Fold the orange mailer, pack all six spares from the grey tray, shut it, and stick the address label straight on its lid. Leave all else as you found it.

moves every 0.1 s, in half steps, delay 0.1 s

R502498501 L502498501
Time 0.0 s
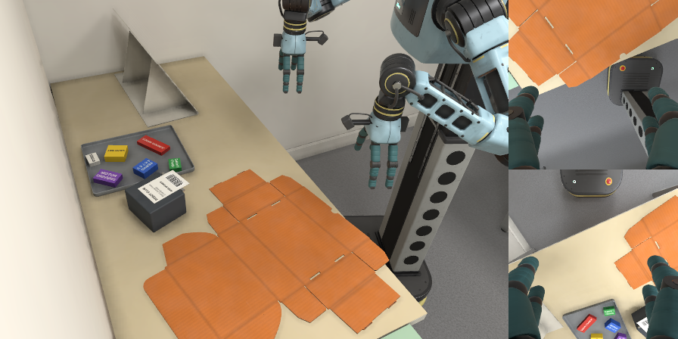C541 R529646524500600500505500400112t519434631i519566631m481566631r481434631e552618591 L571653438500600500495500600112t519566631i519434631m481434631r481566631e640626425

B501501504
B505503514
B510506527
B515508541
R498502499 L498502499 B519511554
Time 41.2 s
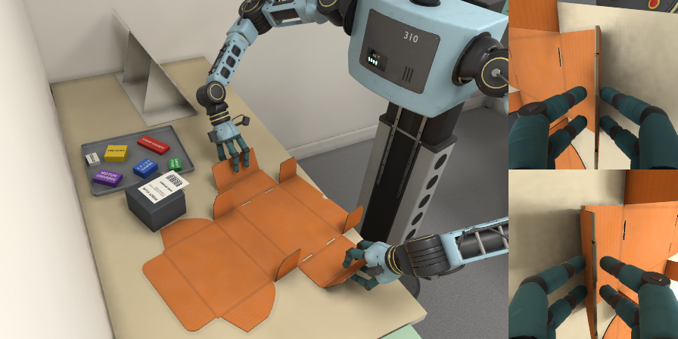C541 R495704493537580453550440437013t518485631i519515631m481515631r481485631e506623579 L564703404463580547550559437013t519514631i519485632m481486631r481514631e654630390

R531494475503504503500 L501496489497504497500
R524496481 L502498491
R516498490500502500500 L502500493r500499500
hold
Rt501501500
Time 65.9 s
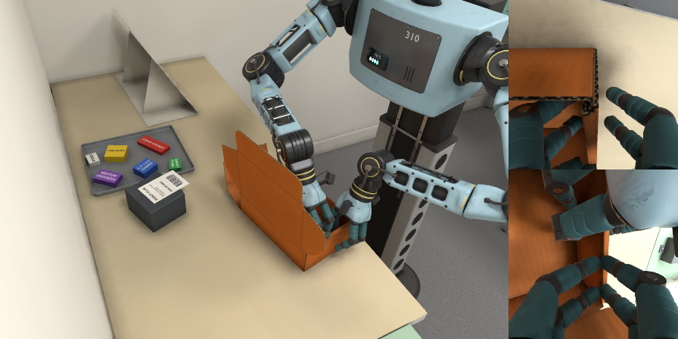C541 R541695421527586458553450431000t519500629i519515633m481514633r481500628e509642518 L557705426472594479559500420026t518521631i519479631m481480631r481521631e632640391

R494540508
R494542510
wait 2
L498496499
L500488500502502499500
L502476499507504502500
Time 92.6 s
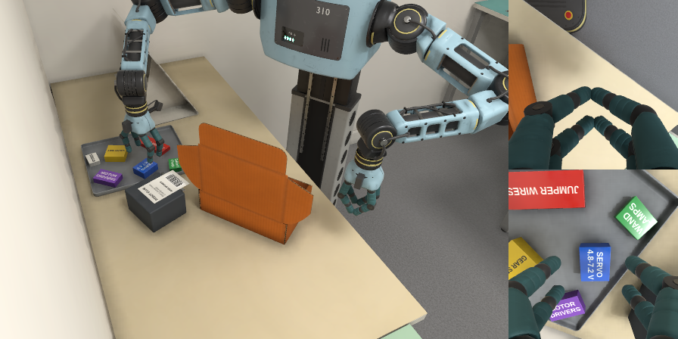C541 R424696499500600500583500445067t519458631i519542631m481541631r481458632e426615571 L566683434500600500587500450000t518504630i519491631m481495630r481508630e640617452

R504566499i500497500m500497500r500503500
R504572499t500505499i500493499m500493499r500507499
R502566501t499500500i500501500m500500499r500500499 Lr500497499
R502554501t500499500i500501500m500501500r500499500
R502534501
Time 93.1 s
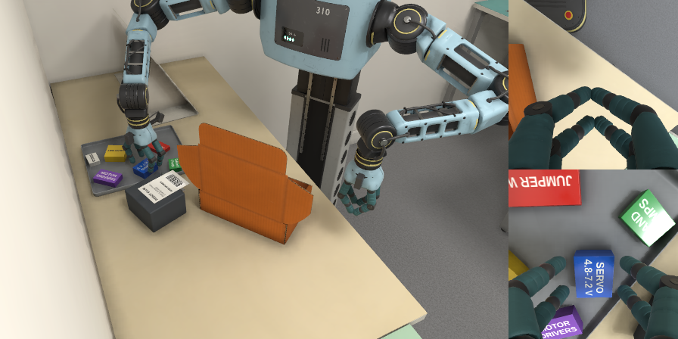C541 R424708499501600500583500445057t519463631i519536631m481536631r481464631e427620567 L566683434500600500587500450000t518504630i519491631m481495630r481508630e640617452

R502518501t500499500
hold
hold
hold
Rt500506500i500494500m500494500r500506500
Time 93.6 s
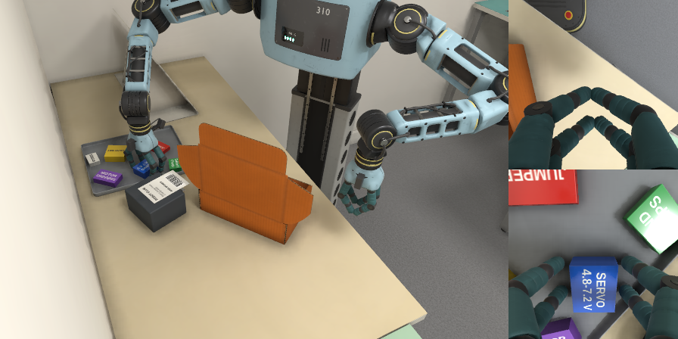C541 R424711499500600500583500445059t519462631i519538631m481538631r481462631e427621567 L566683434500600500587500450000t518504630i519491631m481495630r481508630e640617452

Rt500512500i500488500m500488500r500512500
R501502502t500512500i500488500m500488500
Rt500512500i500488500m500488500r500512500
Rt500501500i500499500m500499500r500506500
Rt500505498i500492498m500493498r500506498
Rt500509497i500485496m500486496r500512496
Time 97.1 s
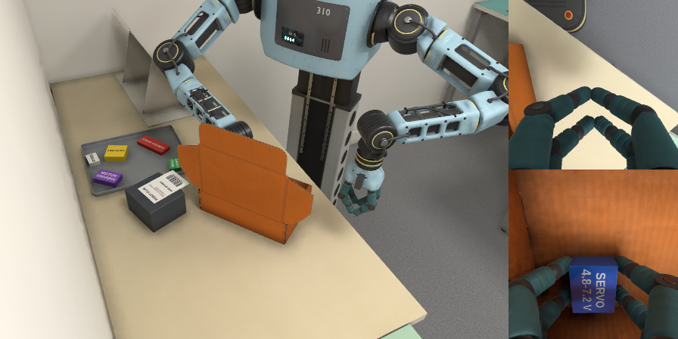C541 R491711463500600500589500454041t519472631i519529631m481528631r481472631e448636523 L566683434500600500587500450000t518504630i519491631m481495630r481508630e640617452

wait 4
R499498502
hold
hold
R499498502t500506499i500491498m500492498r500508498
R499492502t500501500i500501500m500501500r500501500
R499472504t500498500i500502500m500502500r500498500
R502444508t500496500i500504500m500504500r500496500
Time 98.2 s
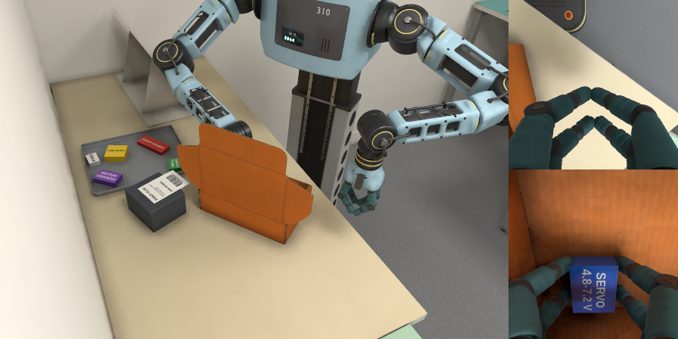C541 R491710463500600500589500454044t519471631i519531631m481531631r481470631e448636523 L566683434500600500587500450000t518504630i519491631m481495630r481508630e640617452

R504402514t500489500i500510500m500510500r500489500
R500372523500496500500t500483500i500516500m500516500r500483500
R472372551502486499500t500487500i500513500m500513500r500487500e442444532
R436392581502472499500
R398432609502458499500
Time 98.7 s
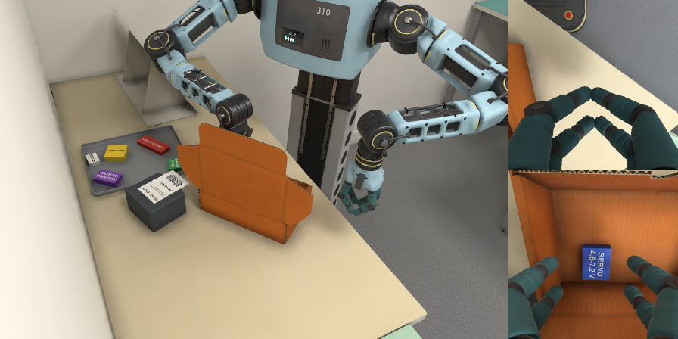C541 R490692467500600499590500457074t519455631i519545631m481545631r481456631e443630525 L566683434500600500587500450000t518504630i519491631m481495630r481508630e640617452

R374466626502448499500i500501500m500501500
R360490636502442501500 Lr500496499
R354500639502440501500
R353504642502440501500
R353506642502440501500
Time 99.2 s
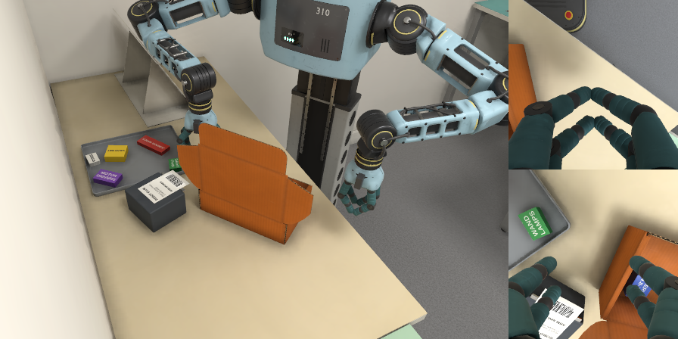C541 R463686493500600498600500494076t519454631i519546631m481546631r481454631e426618560 L566683434500600500587500450000t518504630i519491631m481495630r481508630e640617452

R355508641502438501500
R356510637502434501500
R367518625502422501500
R382528609501412502500
R403536587501404502500
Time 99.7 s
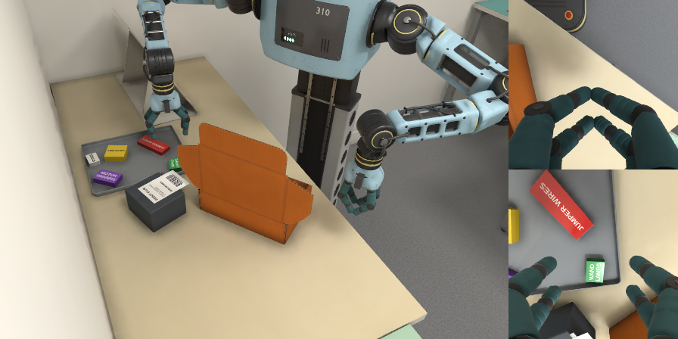C541 R439688516501600499594499534076t519454631i519546631m481546631r481454631e429607585 L566683434500600500587500450000t518504630i519491631m481495630r481508630e640617452

R423540568501404504500 Lr500497499
R442538548501414504500
R458532536501428504500 Lt500498500
R473522524501452502500
hold
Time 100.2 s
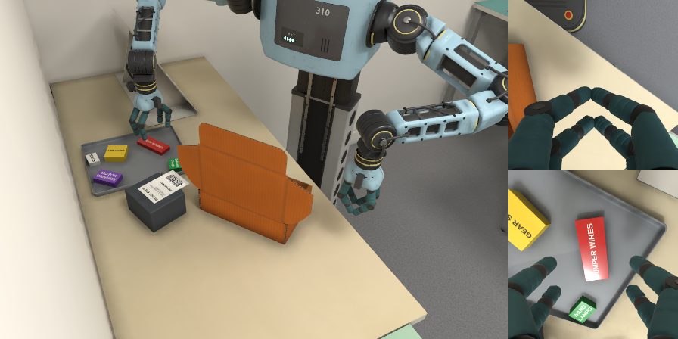C541 R425695527500600500561500580076t519454631i519546631m481546631r481454631e432603593 L566683434500600500587500450000t518504630i519491631m481495630r481508630e640617452

hold
hold
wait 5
R504498499 Lt500499500
hold
Lt500499499
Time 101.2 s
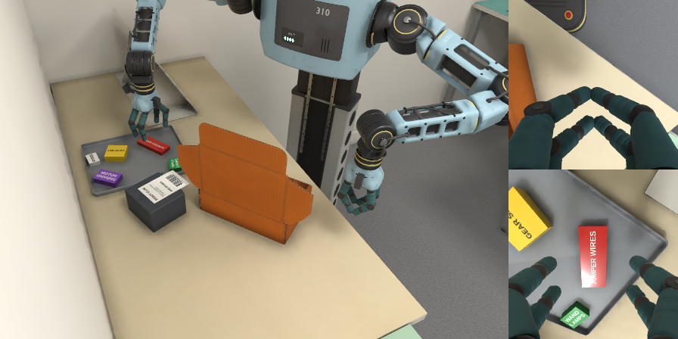C541 R424696528500600500555500584076t519454631i519546631m481546631r481454631e432603593 L566683434500600500587500450000t518504630i519491631m481495630r481508630e640617452

hold
hold
hold
R501522502500498500500t500505500i500495500m500494500r500505500
R501544502i500490500m500490500 Li500504498
R501566502t500505500m500495500r500505500
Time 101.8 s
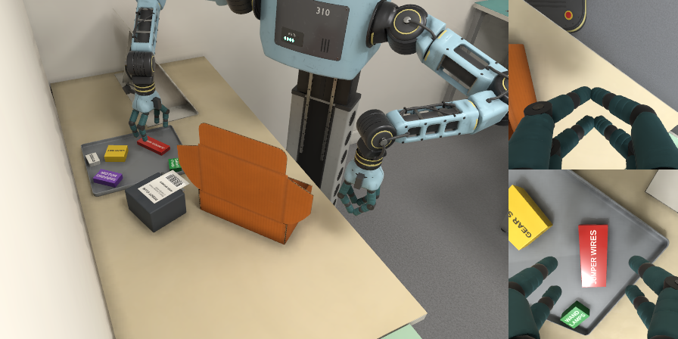C541 R424699528500600500554500584069t519457631i519542631m481542631r481457631e432603592 L566683434500600500587500450000t518504630i519491631m481495630r481508630e640617452

R502574501t500505500i500496500m500495500r500505500
R501568502t500505500i500497500m500497500r500505500
R502554501i500495500m500494500r500505500
R502534501i500498500m500498500r500503500
Rt500505500i500493499m500494499r500507500
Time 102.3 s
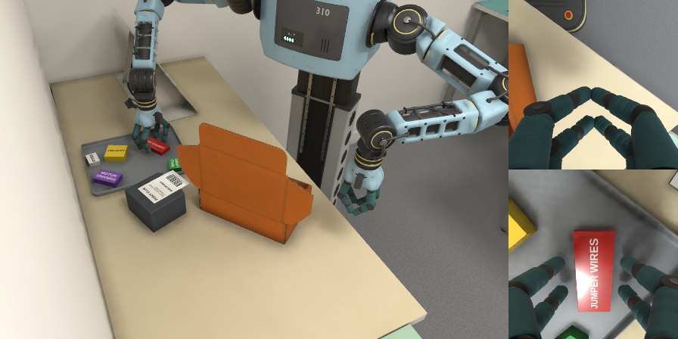C541 R424710528500600500554499584056t519463631i519536631m481536631r481463631e430608588 L566683434500600500587500450000t518504630i519491631m481495630r481508630e640617452

Rt500501500i500501500m500501500r500501500
Rr500499500
Rt500498500i500503500
Ri500504500
Rt500506500i500495500m500494500r500506500
Rt500512500i500488500m500488500r500512500
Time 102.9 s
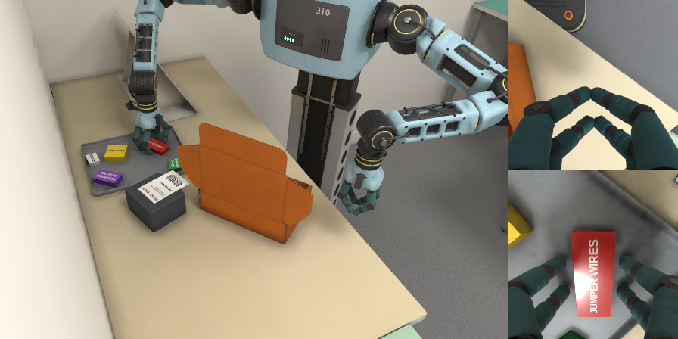C541 R424711528500600500554500584055t519464631i519535631m481535631r481465631e430609587 L566683434500600500587500450000t518504630i519491631m481495630r481508630e640617452

R501502502t500512500
Rt500512500i500488500m500488500r500512500 Lr500498499
Rt500501500i500497500m500498500r500502500
Rt500505499i500490498m500491498r500508498
Rt500508497i500484495m500484495r500514495
Rt500511497i500482495m500482495r500517495
Rt500510497i500483495m500483495r500516495
hold
R501498502
R501478502
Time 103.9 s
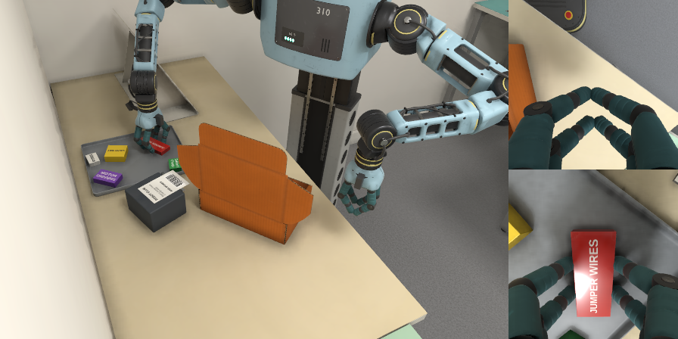C541 R424711528500600500554500584036t519474631i519527631m481527631r481474631e430609587 L566683434500600500587500450000t518504630i519491631m481495630r481508630e640617452

R502452499
R514412490498498501500
R533384477498496501500 Lr500497499
R569384449500492500500
R602402422500490500500
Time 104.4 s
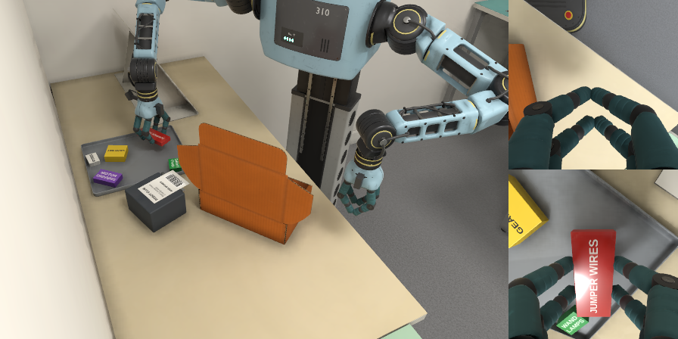C541 R426699526500600499553501585036t519474631i519527631m481527631r481474631e431605591 L566683434500600500587500450000t518504630i519491631m481495630r481508630e640617452

R629434398502490499500e472536423
R644460386e466552387
R653478380e469562357
R655486379500496500500e480562338
R656490379
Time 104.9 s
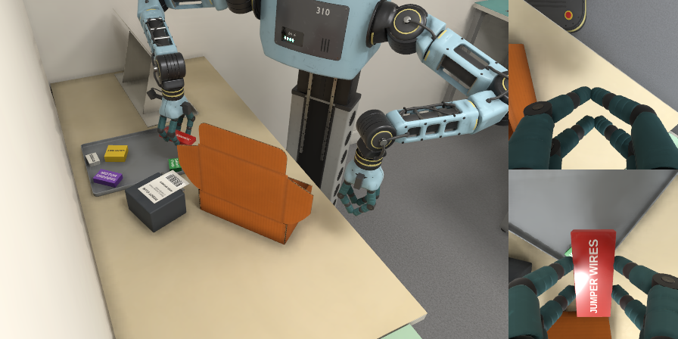C541 R451688506500600501549500587036t519474631i519527631m481526631r481474631e427610578 L566683434500600500587500450000t518504630i519491631m481495630r481508630e639617452

R656492379
R656494379498498499500
R656494379498498499500
R656494379
R657492381498498499500
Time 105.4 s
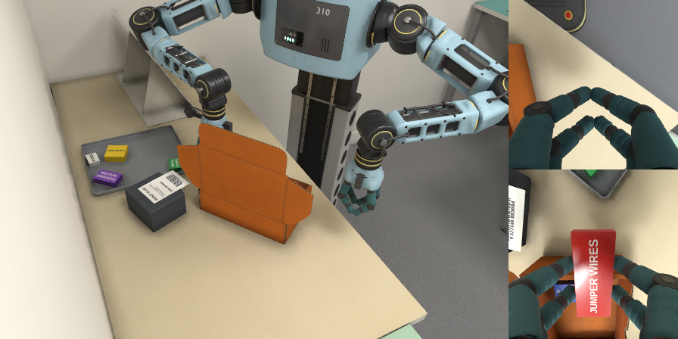C541 R483687480499600501547500588036t519474631i519527631m481526631r481474631e433624536 L566683434500600500587500450000t518504630i519491631m481495630r481508630e640617452

R657494381498498499500
R652502384
R629540400498498499500
R600582424
R561612455
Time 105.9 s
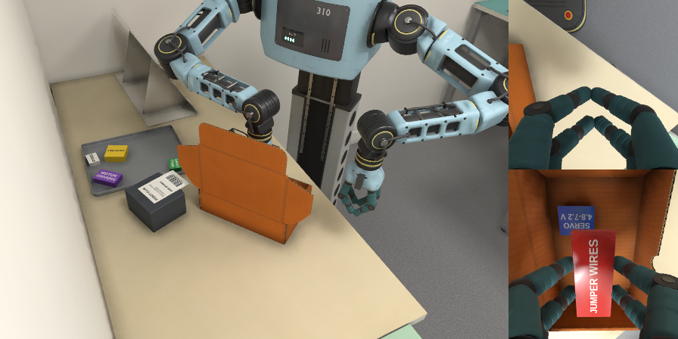C541 R508689460499600501546499589036t519474631i519527631m481526631r481474631e451628514 L566683434500600500587500450000t518504630i519491631m481495630r481508630e640617452

R529620478
R509604494
R500582500
R497552503
hold
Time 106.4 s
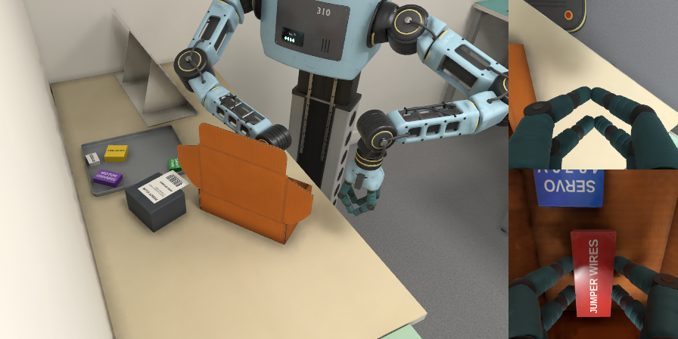C541 R514710455500600501546499589036t519474631i519527631m481527631r481474631e464637510 L566683434500600500587500450000t518504630i519491631m481495630r481508630e640617452

hold
Lm500504499
Lt500499500
Lr500496499
hold
Lm500504498r500496498
hold
R497500503
hold
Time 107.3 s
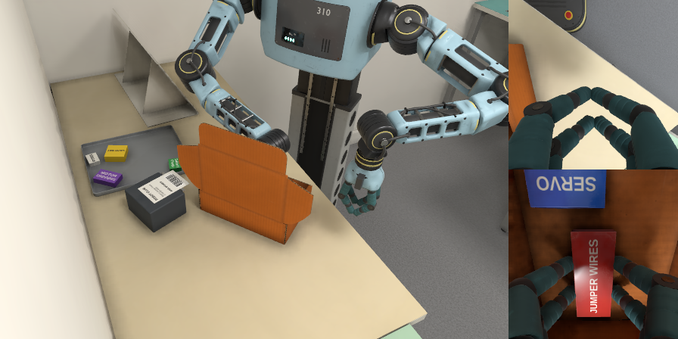C541 R514711455500600500546500589036t519474631i519527631m481527631r481474631e464637511 L566683434500600500587500450000t518504630i519491631m481495631r481508630e640617452

hold
hold
R499496502t500507498i500487497m500488497r500512497
R499492502t500502499i500496499m500496499r500504499
R499468502t500499500i500501500m500501500r500499500e490482494
R499440504t500497500i500503500m500503500r500497500 Lr500497498
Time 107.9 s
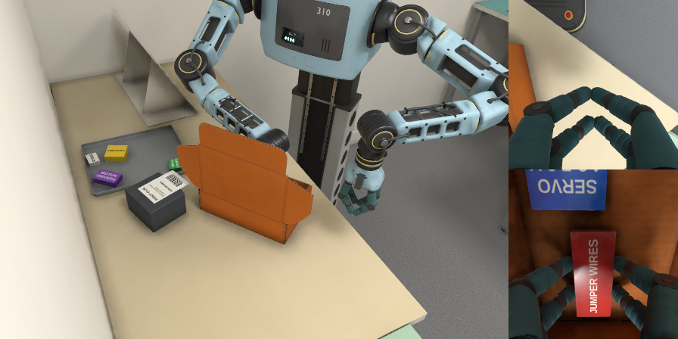C541 R514710455500600500546500589039t519473631i519528631m481528631r481473631e464637511 L566683434500600500587500450000t518504630i519491631m481495631r481508630e640617452

R499396504t500495500i500505500m500505500r500495500
R490368509500504500500t500483500i500517500m500517500r500483500 Lr500497499
R451370527500522500500t500475500i500525500m500525500r500474500
R406396551500544500500r500479500
R362436573502564499500i500512499m500512499
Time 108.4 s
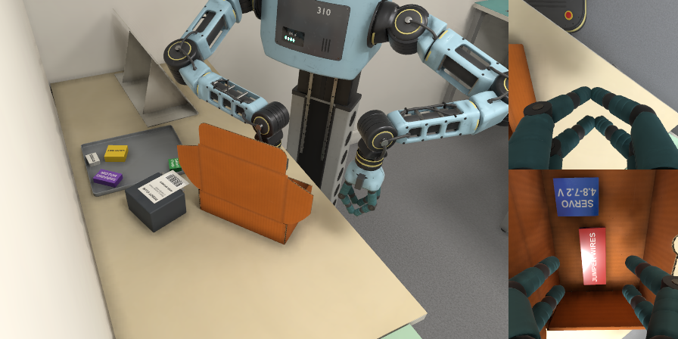C541 R511691457500600499551501586078t519452631i519546632m481546632r481454632e458630510 L566683434500600500587500450000t518504630i519491631m481495630r481508630e640617452

R335470588502576499500t500497500
R322490596502582499500
R319500599502586501500
R320502601502586501500e419468656
R320504601504586501500
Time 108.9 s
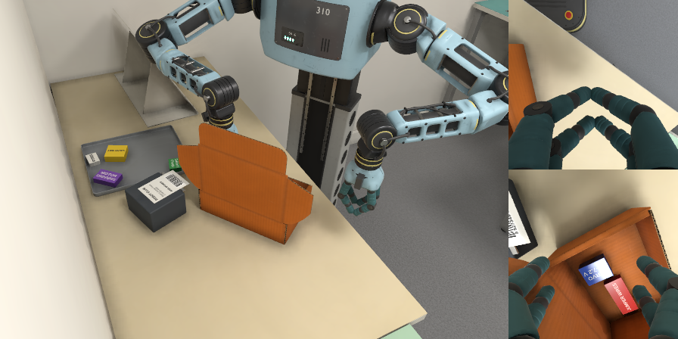C541 R476686475500600499589500546092t519446631i519554631m481554631r481446631e433626539 L566683434500600500587500450000t518504630i519491631m481495630r481508630e640617452

R318506601502586499500
R317506599502588499500
R317504599502588499500
R321504598502590501500
R332508591502594501500
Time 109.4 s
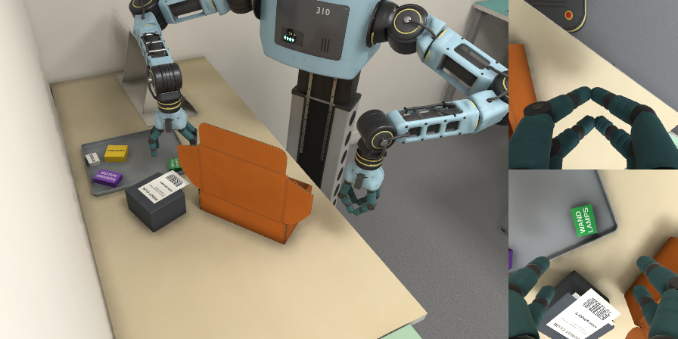C541 R442687493501600499599499490092t519446631i519554631m481554631r481446631e426617567 L566683434500600500587500450000t518504630i519491631m481495630r481508630e640617452

R346514583502600501500
R369520569501606502500
R389522558501608502500
R405526549501608502500
R413526545501608502500
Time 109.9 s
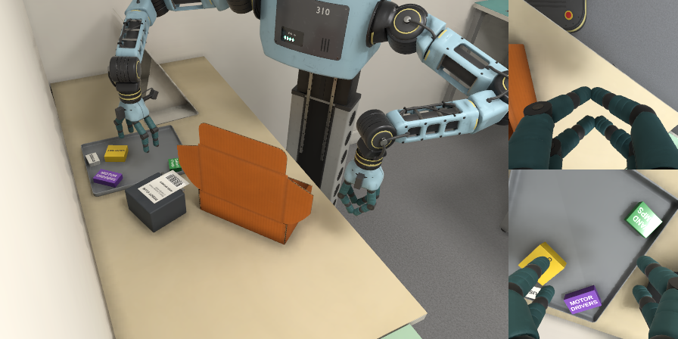C541 R416690507501600500570499429092t519446631i519554631m481554631r481446631e427612579 L566683434500600500587500450000t518504630i519491631m481495630r481508630e640617452

R418526542500604500500
R421524539501598502500
R433522536500586500500
R444518529501572502500
R464512520501548502500
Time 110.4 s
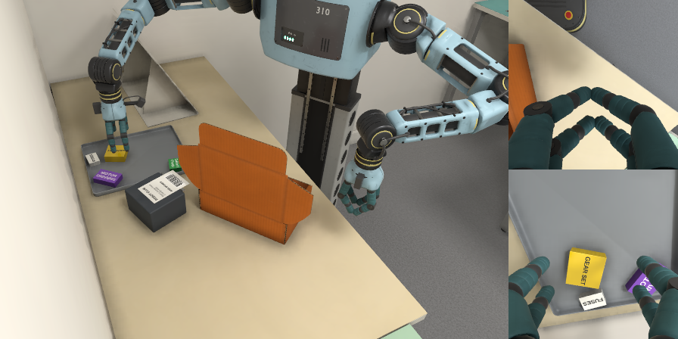C541 R402695514501600500514500401092t519446631i519554631m481554631r481446631e428612580 L566683434500600500587500450000t518504630i519491631m481495630r481508630e640617452

hold
hold
hold
R501498502
hold
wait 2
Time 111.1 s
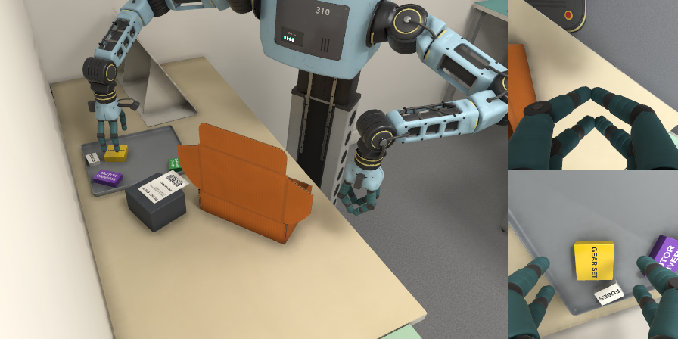C541 R399696515500600500503500400092t519446631i519554631m481554631r481446631e428612580 L566683434500600500587500450000t518504630i519491631m481495630r481508630e640617452

R502498501
R504498501
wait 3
R502522499t500505500i500494500m500494500r500505500
R504544499e497512482
R504566499t500505500i500494500m500494500
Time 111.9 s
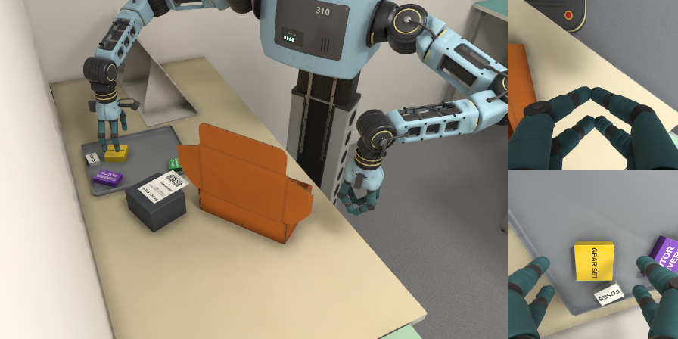C541 R399698515500600500503500400087t519449631i519552631m481551631r481448631e428613579 L566683434500600500587500450000t518504630i519491631m481495630r481508630e640617452

R504572499t500505500i500494500m500494500r500505500
R502566501t500505500r500505500
R502554501t500501500r500502500
R502534501498500501500t500505500i500492500m500492500r500507500 Li500505498
R502518501t500501500i500499500m500499500r500502500
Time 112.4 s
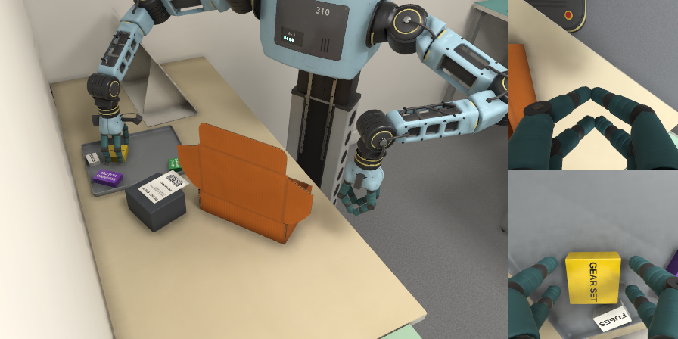C541 R399710515500600500503500400074t519454631i519545631m481545631r481454631e428618575 L566683434500600500587500450000t518504630i519491631m481495630r481508630e640617452

hold
hold
Rr500499500
hold
Rt500506500i500493500m500493500r500506500
Rt500512500i500487500m500487500r500512500
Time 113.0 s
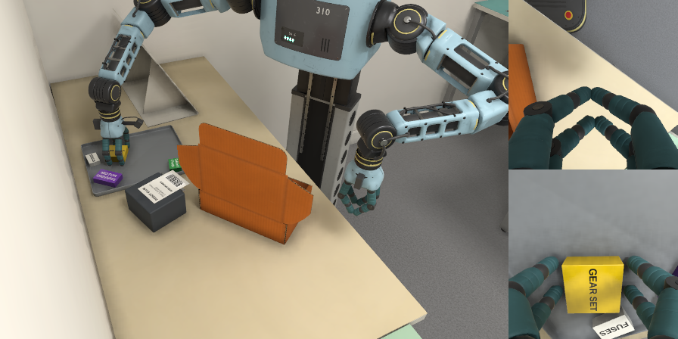C541 R400711515500600500503500400070t519457631i519543631m481543631r481457631e428618575 L566683434500600500587500450000t518504630i519491631m481495630r481508630e640617452

Rt500512500
Rt500512500i500488500m500488500r500512500
Rt500501500i500498500m500499500r500501500
Rt500505499i500492499m500492499r500507499
Rt500509498i500485497m500485497r500514497
Rt500512498i500482496m500482496r500518497
hold
Rm500483497
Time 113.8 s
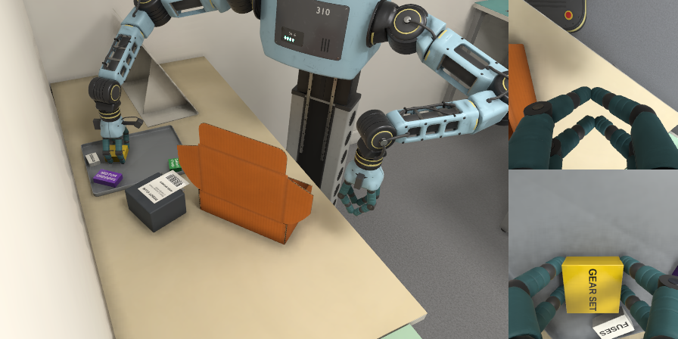C541 R400711515500600500503500400053t519465631i519534631m481534631r481465631e428618575 L566683434500600500587500450000t518504630i519491631m481495630r481508630e640617452

R501498502
R501478502
R504454501500498500500
R517418494500490500500
R535394485500476500500
R570398467500452500500
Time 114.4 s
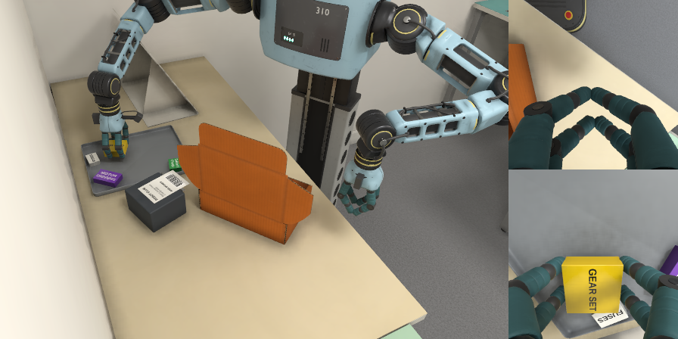C541 R401702514500600500507500400053t519465631i519534631m481534631r481465631e427614578 L566683434500600500587500450000t518504630i519491631m481495630r481508630e640617452

R603416452500430500500
R633438439500416500500
R652452434500412500500
R665464434500422500500
R674474436500434500500
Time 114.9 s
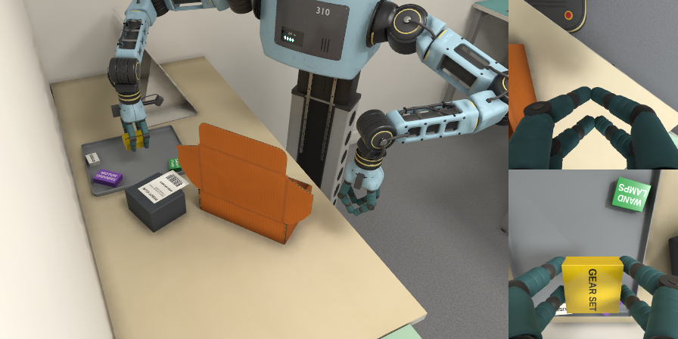C541 R425689503499600500554500416053t519465631i519534631m481534631r481465631e427613577 L566683434500600500587500450000t518504630i519491631m481495630r481508630e640617452

R678482439499450498500e497538424
R681488441499460498500e501542407
R681492442499466498500
R682492444500468500500
R682494446500470500500
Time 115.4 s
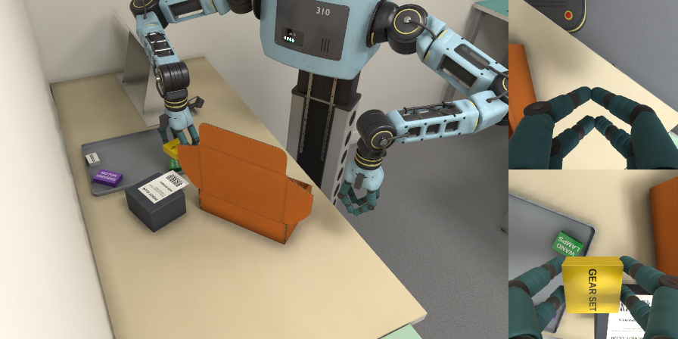C541 R455687492500600500574500433053t519465631i519534631m481534631r481465631e427619564 L566683434500600500587500450000t518504630i519491631m481495630r481508630e640617452

R682494446499470498500
R680496445499470498500
R675506448499470498500
R644544456499476498500e573546390 Lm500503498
R606586470499482498500
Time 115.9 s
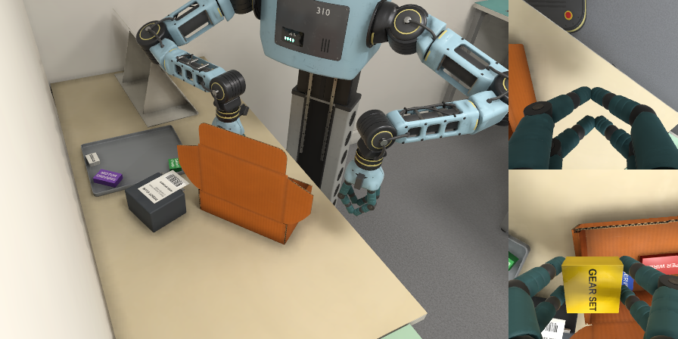C541 R492688480499600500587501450053t519465631i519534631m481534631r481465631e438632534 L566683434500600500587500450000t518504630i519491631m481495630r481508630e640617452

R562612484
R530616494 Lm500503499
R509600502
R501576502
R497548503
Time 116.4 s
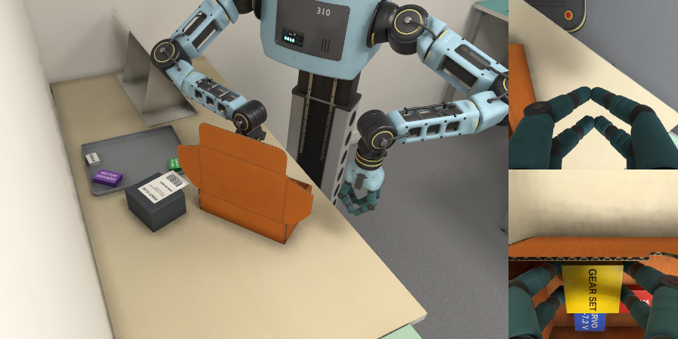C541 R500708478500600501589500454053t519465631i519534631m481534631r481465631e446640530 L566683434500600500587500450000t518504630i519491631m481495630r481508630e640617452

R497524503498500501500
hold
hold
hold
R499500502
hold
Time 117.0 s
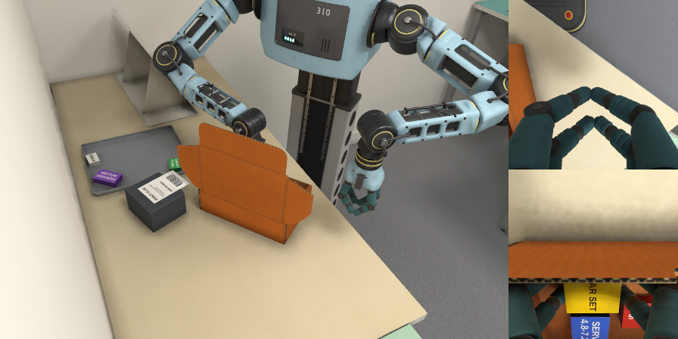C541 R500711478500600500589500454053t519465631i519534631m481534631r481465631e446641530 L566683434500600500587500450000t518504630i519491631m481495630r481508630e640617452

hold
R499500502
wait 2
Rt500506499i500491499m500491499r500508499 Lm500504498
R499494502t500501500i500501500m500501500r500501500
R499474502t500498500i500502500m500502500r500498500
R499448502t500496500i500504500m500504500r500496500
R499410502t500492500i500507500m500507500r500493500 Lm500504499
R493382506500498500500m500507500
